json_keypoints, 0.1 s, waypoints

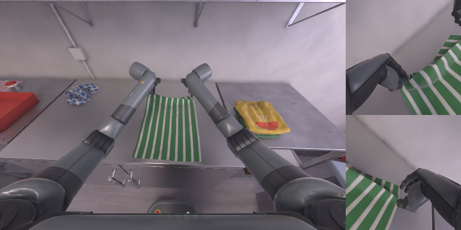R 736 -121 81, -2 0 -100, 100 1 -2, 29, tips 16 24 123, 26 70 125, 6 69 125, -15 70 121. L 728 132 92, -1 1 -100, -100 9 2, 0, tips 14 -42 122, 24 -51 125, 6 -55 124, -13 -48 121. Base. Head 0 49. Camera 129 0 554, 66 0 -75, 0 -100 0
{"right": {"points": [739.1, -121.0, 200.8, 711.7, -121.3, 81.4, 761.0, -121.0, 80.2], "thumb": [16.1, 23.9, 123.2], "index": [25.6, 70.0, 125.0], "middle": [5.6, 69.3, 124.8], "ring": [-14.6, 69.6, 121.3]}, "left": {"points": [729.9, 130.4, 211.9, 718.2, 132.7, 92.1, 738.1, 131.0, 91.8], "thumb": [14.2, -42.0, 122.0], "index": [23.8, -51.3, 125.2], "middle": [5.6, -55.0, 123.7], "ring": [-12.6, -47.7, 121.3]}, "base": [0.0, 0.0, 0.000], "head": [0.000, 0.849]}

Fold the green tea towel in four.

{"right": {"points": [746.9, -116.0, 191.1, 707.9, -115.6, 72.1, 779.7, -118.3, 70.3], "thumb": [17.1, 12.4, 124.2], "index": [26.5, 81.5, 125.0], "middle": [5.6, 81.8, 124.9], "ring": [-15.6, 80.4, 121.3]}, "left": {"points": [730.9, 130.3, 211.9, 719.2, 132.6, 92.1, 739.1, 130.9, 91.8], "thumb": [21.6, -71.2, 107.0], "index": [21.8, -29.0, 114.1], "middle": [5.6, -47.3, 120.1], "ring": [-12.8, -47.6, 121.3]}, "base": [0.7, 0.0, 0.000], "head": [-0.002, 0.849]}
